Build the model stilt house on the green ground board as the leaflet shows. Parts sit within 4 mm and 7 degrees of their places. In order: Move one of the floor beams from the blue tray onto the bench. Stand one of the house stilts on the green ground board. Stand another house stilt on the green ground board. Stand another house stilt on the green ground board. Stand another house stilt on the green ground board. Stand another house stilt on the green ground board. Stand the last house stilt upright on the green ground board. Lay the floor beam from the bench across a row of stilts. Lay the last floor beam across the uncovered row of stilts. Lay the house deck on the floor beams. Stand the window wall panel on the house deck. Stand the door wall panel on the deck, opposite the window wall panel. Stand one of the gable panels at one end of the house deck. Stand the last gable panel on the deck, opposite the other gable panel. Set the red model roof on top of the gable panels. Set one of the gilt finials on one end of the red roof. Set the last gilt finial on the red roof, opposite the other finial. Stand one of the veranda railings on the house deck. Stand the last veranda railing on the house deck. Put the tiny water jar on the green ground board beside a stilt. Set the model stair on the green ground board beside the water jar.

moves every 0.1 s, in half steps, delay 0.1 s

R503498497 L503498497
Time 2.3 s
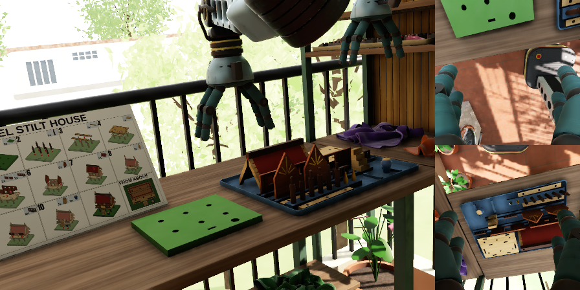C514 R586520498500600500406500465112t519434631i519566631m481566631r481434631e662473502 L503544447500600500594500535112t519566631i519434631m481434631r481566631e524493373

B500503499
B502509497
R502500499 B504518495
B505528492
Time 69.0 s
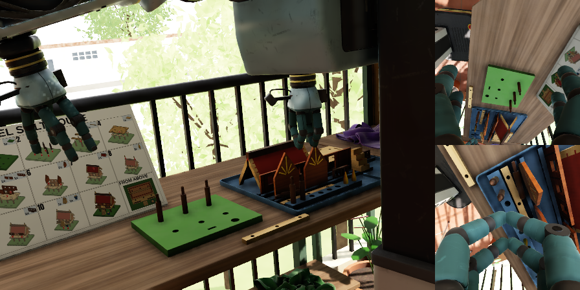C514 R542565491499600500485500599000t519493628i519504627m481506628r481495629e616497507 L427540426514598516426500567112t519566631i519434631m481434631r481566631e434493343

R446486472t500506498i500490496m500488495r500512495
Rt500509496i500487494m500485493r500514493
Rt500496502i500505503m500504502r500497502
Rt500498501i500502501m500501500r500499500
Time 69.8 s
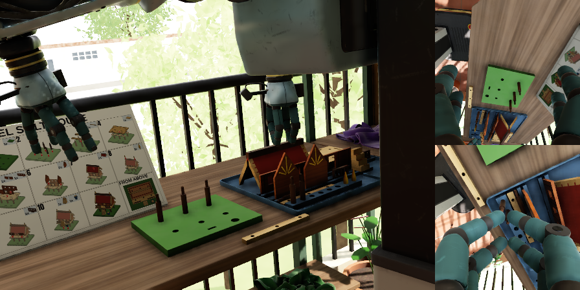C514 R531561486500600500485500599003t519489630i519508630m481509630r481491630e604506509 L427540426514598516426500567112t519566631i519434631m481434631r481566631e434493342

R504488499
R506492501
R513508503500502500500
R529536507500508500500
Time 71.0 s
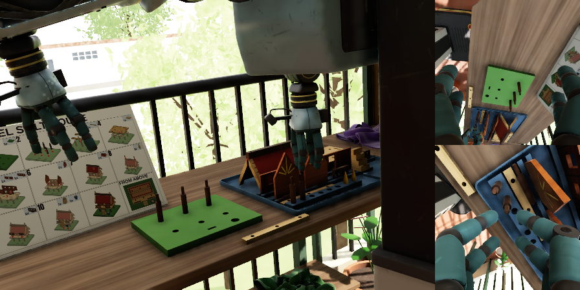C514 R544578488500600500496500600021t519481631i519518631m481518631r481482631e616502505 L427540426514598516426500567112t519566631i519434631m481434631r481566631e434493343

hold
hold
R504510499
R504520499
R504540499
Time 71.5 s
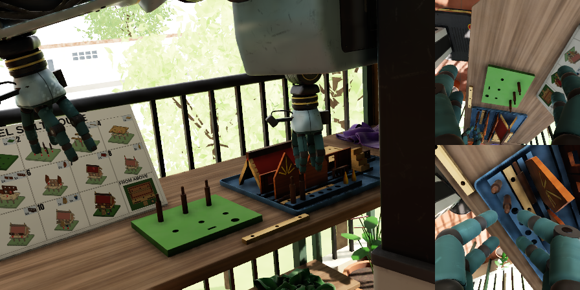C514 R545579488500600500496500600022t519481631i519519631m481519631r481482631e616502505 L427540426514598516426500567112t519566631i519434631m481434631r481566631e434493343

R503554500
R502554499
R502544499
R502526499
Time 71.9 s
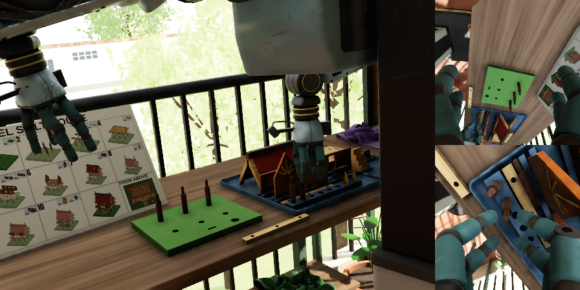C514 R545586488500600500496500600022t519481631i519519631m481519631r481482631e615505504 L427540426514598516426500567112t519566631i519434631m481434631r481566631e434493343

hold
hold
R502502499t500505500i500494500m500495500r500505500
hold
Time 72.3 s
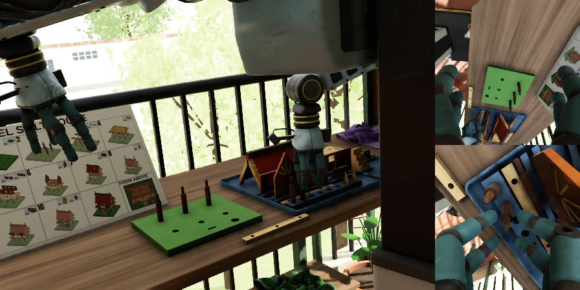C514 R545589488500600500496500600022t519481631i519519631m481519631r481482631e614506504 L427540426514598516426500567112t519566631i519434631m481434631r481566631e434493343

Rt500505500m500495500r500505500
Rt500505500i500495500m500495500r500505500
Rt500503499i500495499m500496499r500504499
Rt500507497i500488495m500490496r500510496
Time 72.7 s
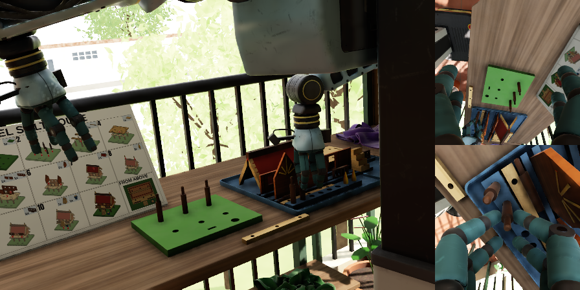C514 R545590488500600500496500600011t519487631i519514631m481513631r481487631e614506504 L427540426514598516426500567112t519566631i519434631m481434631r481566631e434493343

Rt500511495i500481491m500484492r500516492
Rt500512494i500481490m500485492r500516492
Rt500513495i500480491m500488494
Rt500510496i500483493m500491496r500509496
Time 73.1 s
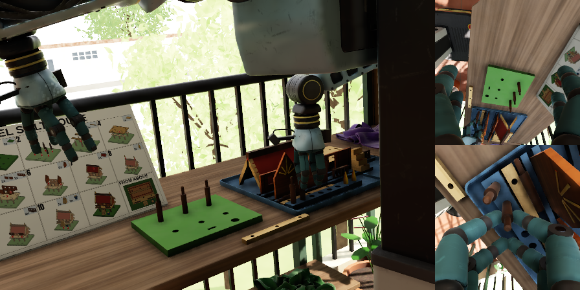C514 R545590488500600500496500600007t519488630i519512631m481506628r481494628e614506504 L427540426514598516426500567112t519566631i519434631m481434631r481566631e434493343

Rt500506498i500489496m500496499r500504499
Rt500505499i500491497m500498500r500502500
hold
Ri500490496
Rt500506498
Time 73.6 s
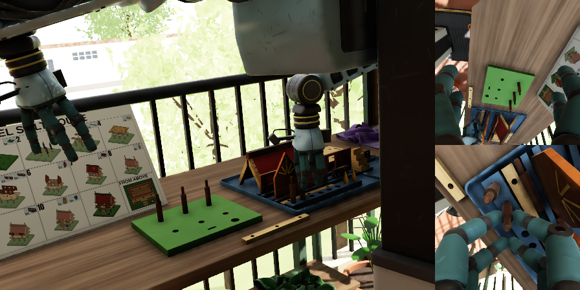C514 R545590488500600500496500600008t519488631i519512631m481507629r481493629e614506504 L427540426514598516426500567112t519566631i519434631m481434631r481566631e434493343

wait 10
R502484499
R502466499
R502434499
R497406497
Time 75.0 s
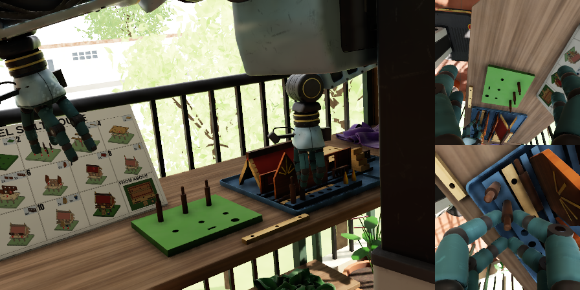C514 R545588488500600500496500600008t519488631i519512631m481507629r481493629e615505504 L427540426514598516426500567112t519566631i519434631m481434631r481566631e434493343

R481384495m500497498r500503498
R458378491t500507497i500488495m500495498r500505498
R427396478t500509496i500486494m500493497r500507497e431530524
R400420464t500510496i500484493m500491496r500509496e390562524
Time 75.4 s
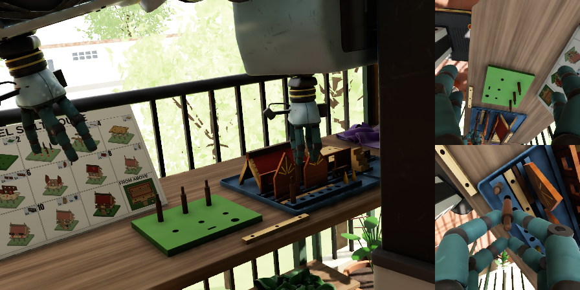C514 R542572488500600500496500600008t519488631i519512631m481507629r481494629e615501506 L427540426514598516426500567112t519566631i519434631m481434631r481566631e434493343

R372450450t500511495i500482491m500489494r500511494e352584516
R356474440t500512495i500480490m500488494r500512494e327588501
R344488435t500508497i500485494m500493497r500507497e314576486
R338498434t500507498i500488495m500495498r500505498
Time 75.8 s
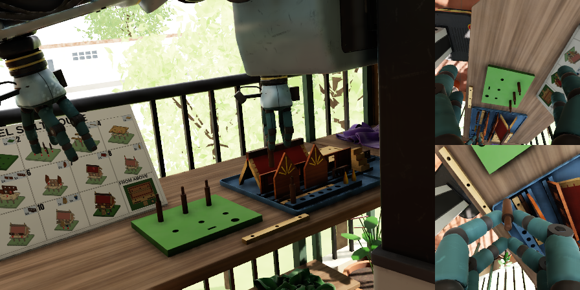C514 R524562482500600500496500600007t519489631i519512631m481506629r481494629e596512509 L427540426514598516426500567112t519566631i519434631m481434631r481566631e434493343

R336514434501498502500t500508497i500486494m500493497r500507497
R334534435t500510496i500484493m500491496r500509496
R338560437t500511495i500482491m500489494r500511494
R344582440t500512494i500480490m500488493r500512493
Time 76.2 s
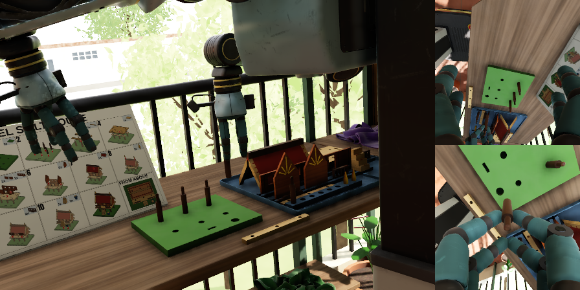C514 R499564472501600500495500600008t519488631i519512631m481506629r481494629e567520503 L427541426514598516426500567112t519566631i519434631m481434631r481566631e434493342

R366594448
R390596459
R427580472
R457560483
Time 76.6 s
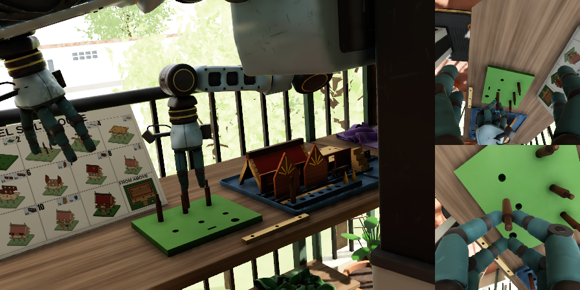C514 R476577463502600500495500600007t519489630i519512631m481506628r481495628e547523491 L426541426514598516426500567112t519566631i519434631m481434631r481566631e434493342

R481538493
hold
Rt500509497i500483492m500491496r500509496
Rt500506498i500488495m500497498r500503498
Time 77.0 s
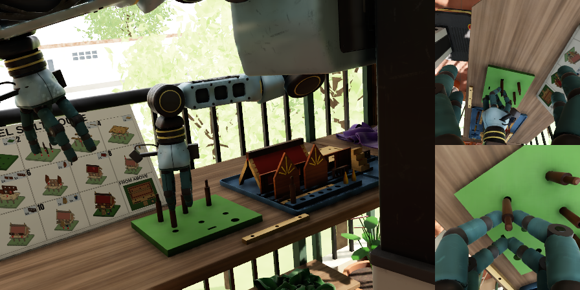C514 R470585461501600500495500600007t519489630i519512631m481506628r481495628e542524485 L427540426514598516426500567112t519566631i519434631m481434631r481566631e434493342

Rt500504499i500490496m500498499r500502499
Rt500505498
hold
Ri500491496
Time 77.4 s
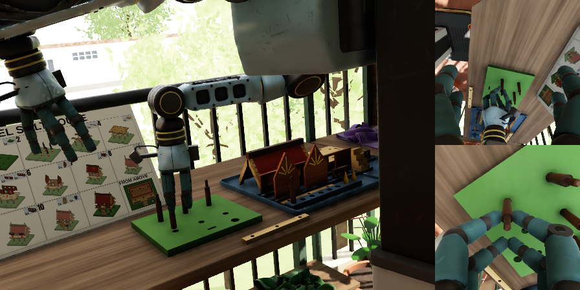C514 R470585461500600500495500600008t519488631i519512631m481507629r481494629e543524485 L427541426514598516426500567112t519566631i519434631m481434631r481566631e434493342

R504498502
R505498503e498494507
hold
hold
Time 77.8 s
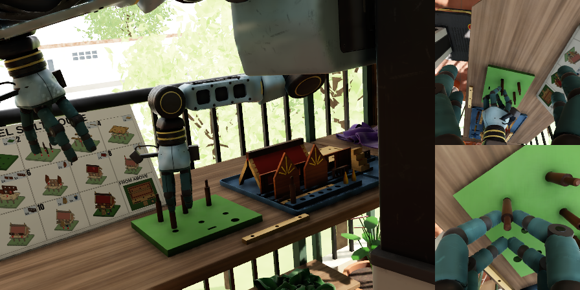C514 R470585462500600500495500600008t519488631i519512631m481507629r481494629e543524486 L427541426514598516426500567112t519566631i519434631m481434631r481566631e434493342

hold
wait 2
R503500497500498500500
R505500496
R505504496
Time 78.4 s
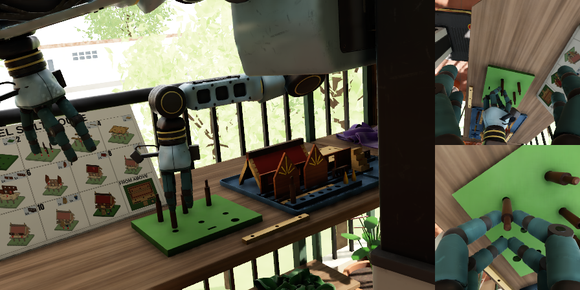C514 R470585462500600500495500600008t519488631i519512631m481507629r481494629e543523486 L427541426514598516426500567112t519566631i519434631m481434631r481566631e434493342

R503508497
R502512499
R502514499
R503514500
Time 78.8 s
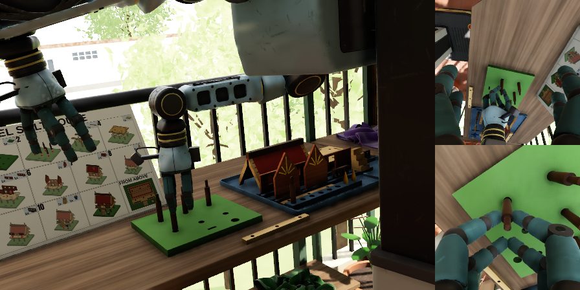C514 R470586461500600500494500600008t519488631i519512631m481507629r481494629e543524486 L427541426514598516426500567112t519566631i519434631m481434631r481566631e434493342

R503514500
R503514500
R503514500
hold
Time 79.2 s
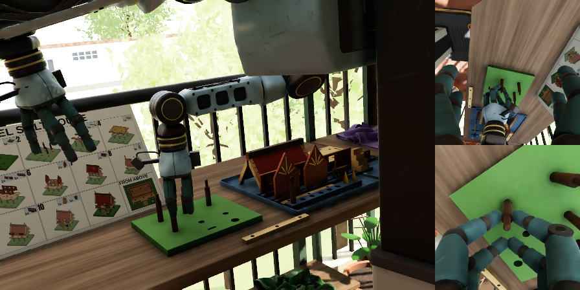C514 R470589461500600500494500600008t519488631i519512631m481507629r481494629e543524485 L427541426514598516426500567112t519566631i519434631m481434631r481566631e434493342

hold
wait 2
Rt500503499i500495498m500499499r500501499
R503500500t500499500i500500501m500501500r500499500
Rt500498500i500502500m500502500r500498500
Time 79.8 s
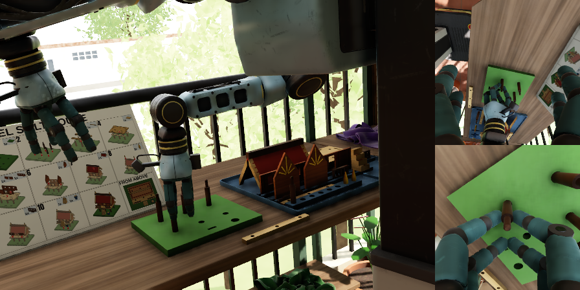C514 R470590461500600500494500600010t519487631i519513631m481508629r481493629e543525485 L427541426514598516426500567112t519566631i519434631m481434631r481566631e434493342

Rt500496500i500504500m500504500r500496500
Rt500495500i500506499m500507501r500493501
Rm500508502r500492502
Ri500503500m500507502r500493502
Rr500495501
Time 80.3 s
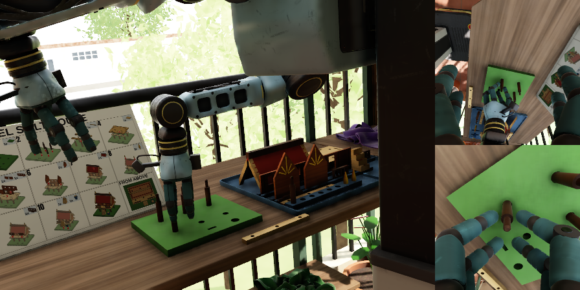C514 R470590461500600500494500600020t519482631i519518631m481514630r481486630e543525485 L427541426514598516426500567112t519566631i519434631m481434631r481566631e434493342

R503492500m500503501
R503478500
R506456501r500499500
R508428501m500501500
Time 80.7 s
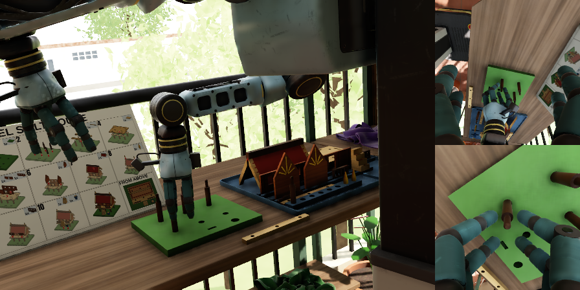C514 R470588461500600500494500600021t519481631i519519631m481518631r481482631e543524485 L427541426514598516426500567112t519566631i519434631m481434631r481566631e434493342

R522416505
R541422512
R573444525e554494552
R605468535
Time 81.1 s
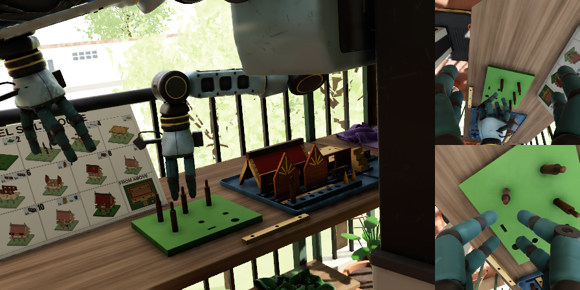C514 R474577462500600500494500600021t519481631i519519631m481518631r481482631e545523489 L427541426514598516426500567112t519566631i519434631m481434631r481566631e434493342

R632486546
R652496551
R664498553500502497500
R668500555e663476552
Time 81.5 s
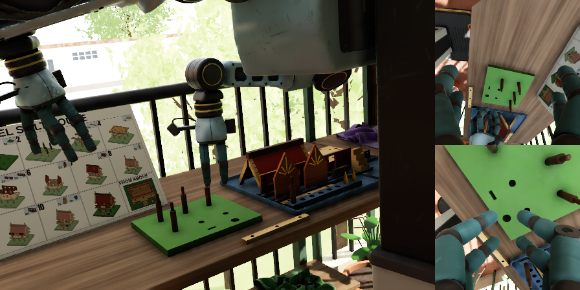C514 R493574469499600500494500600021t519481631i519519631m481518631r481482631e561523499 L427541426514598516426500567112t519566631i519434631m481434631r481566631e434493342

R670500554500502497500e668458545
R670502554
R660508551
R643520547
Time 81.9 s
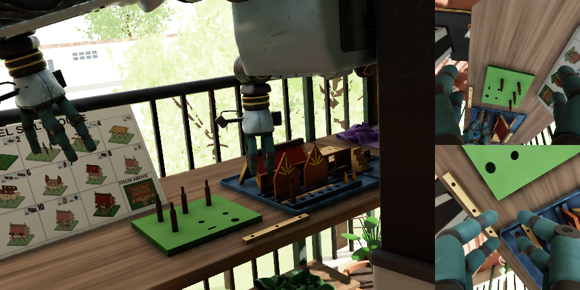C514 R519574478499600500495500600021t519481631i519519631m481518631r481482631e587519506 L427541426514598516426500567112t519566631i519434631m481434631r481566631e434493342

R614526537
R584524526
R553518516
R529510507
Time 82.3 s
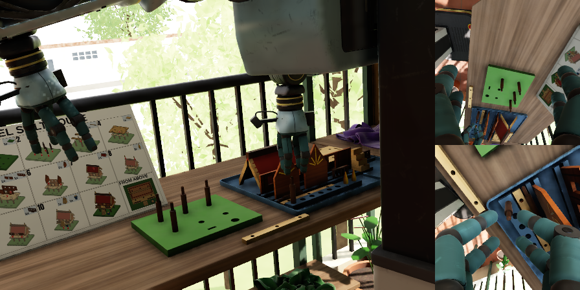C514 R536578484500600500495500600021t519481631i519519631m481518631r481482631e607509507 L427540426514598516426500567112t519566631i519434631m481434631r481566631e434493342

hold
hold
hold
hold
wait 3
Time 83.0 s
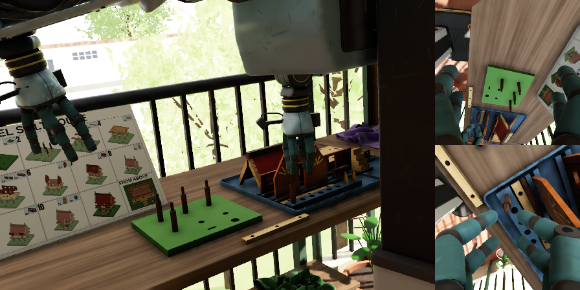C514 R538579484500600500495500600021t519481631i519519631m481518631r481482631e610507506 L427540426514598516426500567112t519566631i519434631m481434631r481566631e434493342

hold
R500508497498502501500
R500520497
R502540499
R502554499
R502554499
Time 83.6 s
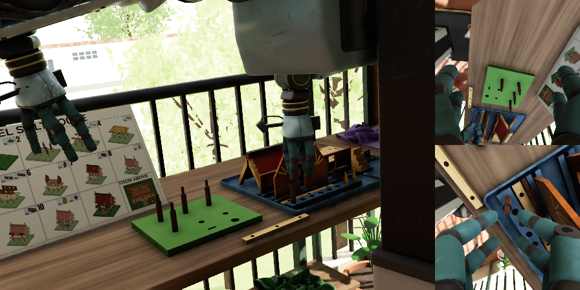C514 R538581484500600500496500600021t519481631i519519631m481518631r481482631e609508506 L427540426514598516426500567112t519566631i519434631m481434631r481566631e434493342

R502544499
R502526499
hold
hold
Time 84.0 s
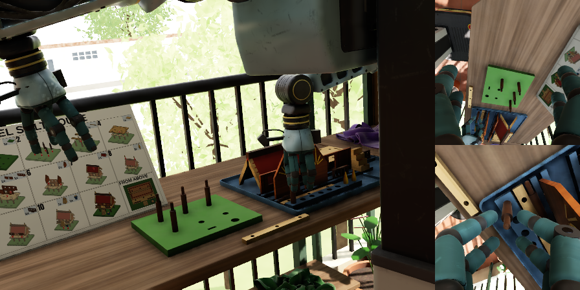C514 R538589484500600499496501600021t519481631i519519631m481518631r481482631e608511504 L427540426514598516426500567112t519566631i519434631m481434631r481566631e434493342

Rt500505500i500495500m500495500r500504500
hold
R502500499t500505500i500495500
Rt500505500i500495500m500495500r500504500
